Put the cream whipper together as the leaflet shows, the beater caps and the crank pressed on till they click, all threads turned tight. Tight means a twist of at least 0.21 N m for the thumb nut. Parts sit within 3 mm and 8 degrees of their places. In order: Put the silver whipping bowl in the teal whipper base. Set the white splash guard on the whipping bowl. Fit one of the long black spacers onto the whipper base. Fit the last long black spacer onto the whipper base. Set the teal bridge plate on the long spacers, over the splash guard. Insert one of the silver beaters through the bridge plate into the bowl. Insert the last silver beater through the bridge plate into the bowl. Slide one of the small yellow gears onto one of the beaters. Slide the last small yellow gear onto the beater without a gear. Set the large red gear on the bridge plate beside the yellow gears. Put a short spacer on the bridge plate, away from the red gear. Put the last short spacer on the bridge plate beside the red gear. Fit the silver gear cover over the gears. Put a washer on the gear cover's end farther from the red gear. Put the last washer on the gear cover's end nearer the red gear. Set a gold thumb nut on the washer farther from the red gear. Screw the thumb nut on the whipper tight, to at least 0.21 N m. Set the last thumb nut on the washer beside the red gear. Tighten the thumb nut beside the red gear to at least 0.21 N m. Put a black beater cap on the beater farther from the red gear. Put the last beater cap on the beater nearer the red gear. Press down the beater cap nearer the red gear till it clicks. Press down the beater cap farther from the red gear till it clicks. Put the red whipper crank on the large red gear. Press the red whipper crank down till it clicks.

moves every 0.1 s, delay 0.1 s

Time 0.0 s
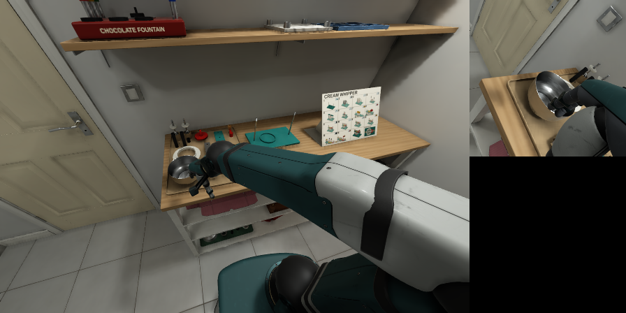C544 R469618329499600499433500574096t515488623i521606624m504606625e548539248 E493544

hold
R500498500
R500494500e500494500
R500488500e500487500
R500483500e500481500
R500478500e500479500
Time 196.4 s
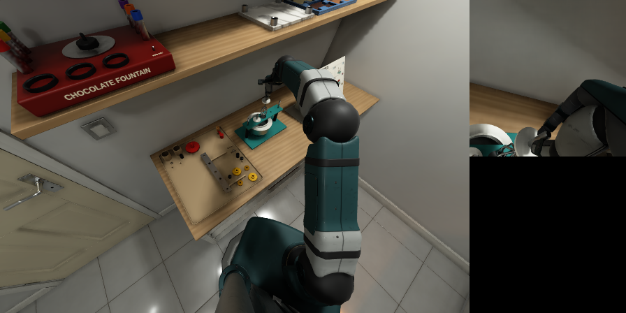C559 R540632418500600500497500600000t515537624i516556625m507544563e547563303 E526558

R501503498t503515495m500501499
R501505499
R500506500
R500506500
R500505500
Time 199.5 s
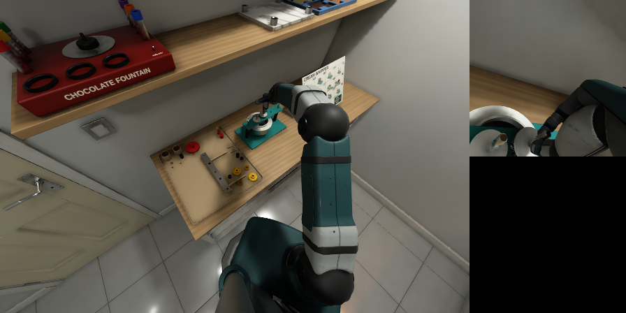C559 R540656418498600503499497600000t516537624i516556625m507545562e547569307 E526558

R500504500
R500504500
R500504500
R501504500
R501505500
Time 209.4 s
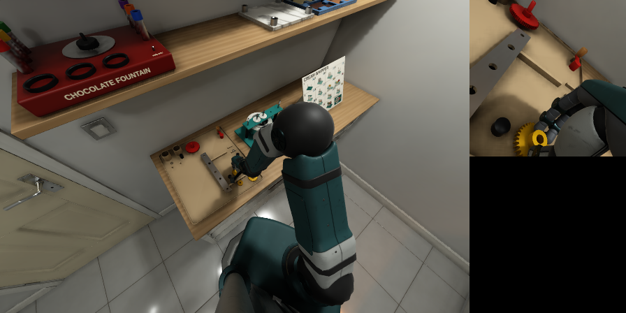C559 R501690341500600500461500592013t515529624i524559625m506556625e527555290 E526558

R505463510500502500500
R509459520500504500500
R514462532500506500500
R518467541500507500500
R520470545500507500500
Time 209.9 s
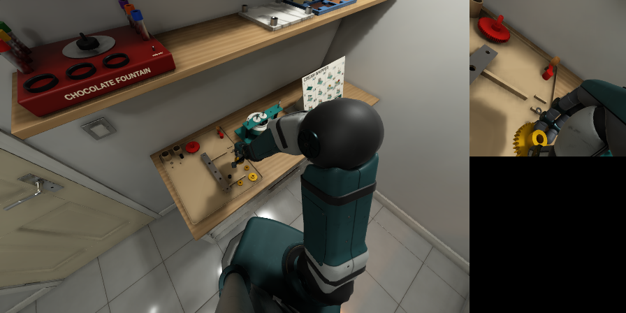C558 R505671352500600500467500594013t515529624i524559625m506556625e534545281 E526558

R521470547500507500500
R521471546500506500500
R521472546500506500500
R521472546501506500500
R521471546501505500500
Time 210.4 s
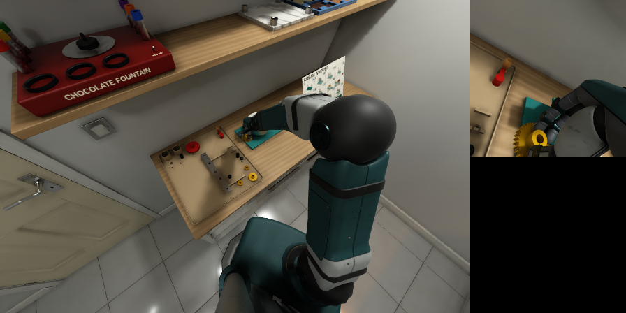C559 R515656377500600499479501598013t515529624i524559625m506556625e539546283 E526558

R521471545501505500500t500514496i498491497
R521472545500505500500t500512496i498492497m500496498
R520473544500504500500
R519478542501504500500
R517492536501503500500
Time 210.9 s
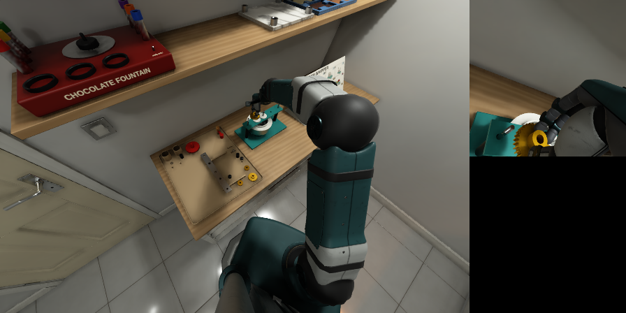C559 R525641401500600499488501599013t515529624i523558625m506556625e542552291 E526558

R513507528501502500500t501514496i499492497m500495498
R507517517t501516496i499491497
R503519507t501514496i499492497
R502513501t501512497m500496498
hold
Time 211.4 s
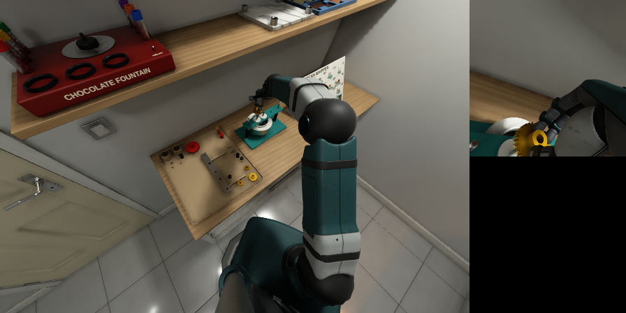C559 R530646411500600499491501600013t515530624i524558625m506556625e544561301 E526558

hold
hold
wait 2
R501502501500501500500
R501504502
R501505501
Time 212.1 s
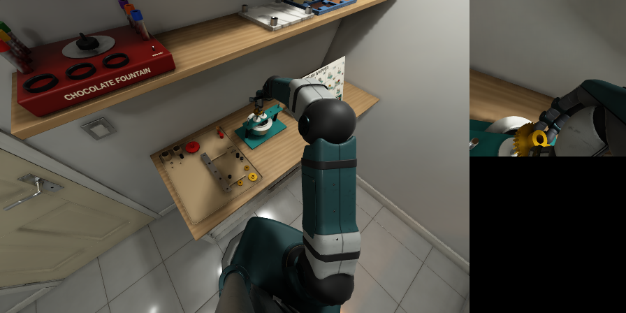C558 R530647411500600500491500600013t515529624i524558625m506556625e544561301 E526558

R500505500500500500500
R500506499t502513496
R500506500
R500505500
R500505500
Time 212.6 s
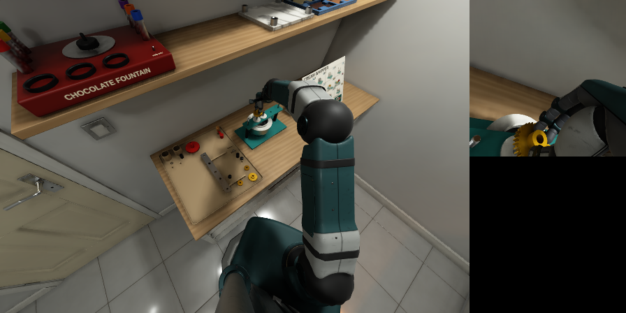C559 R530650411500600500491500600013t515529624i524558625m506556625e544563302 E526558

R500505500
R500504500
R500502500
hold
hold
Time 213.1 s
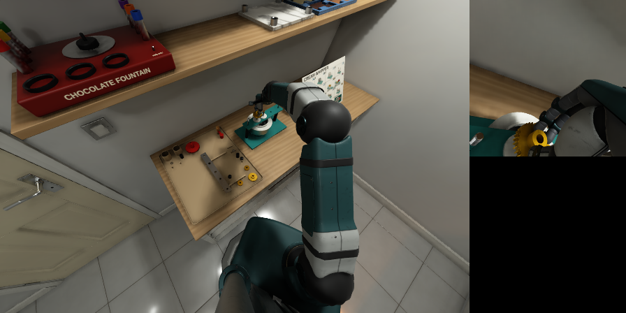C559 R530652411500600500491500600013t515529624i524558625m506556625e544563303 E526558

R500505499
R500510499
R500512499
R500512499
R500511499
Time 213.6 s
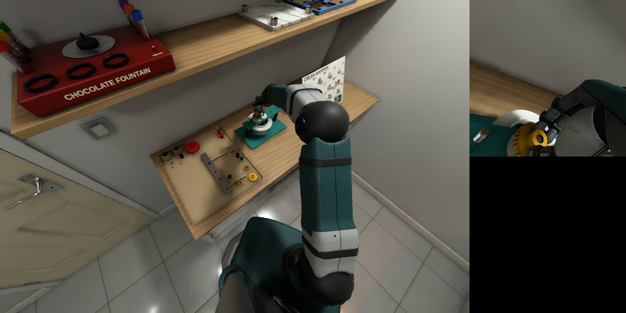C559 R530656411500600500491500600013t515529624i524558625m506556625e544564304 E526558

R500509500
Rt503512497i498491497
hold
hold
hold
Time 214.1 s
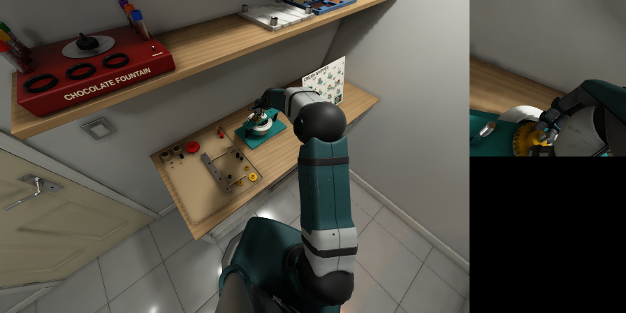C559 R530659411500600500491500600013t516529624i524559625m506556625e544566305 E526558

Rt501510498i498493498m500497499
Rt500503499i499498499m500499499
Rt500499500i500501500m500501500
Rt500497500i500503500m500503500
Rt500496500i500505500m500505500
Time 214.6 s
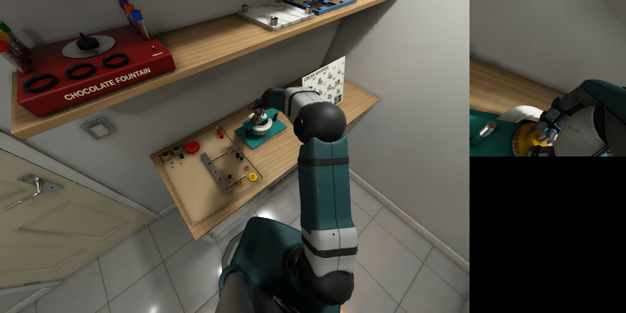C559 R530659411500600500491500600015t516528624i524559625m506557625e544566305 E526558

Rt500492500i500512500m500515500
Rt499495500i500509500m500512500
Rt499499500
Ri500501500
R501501500t500502500
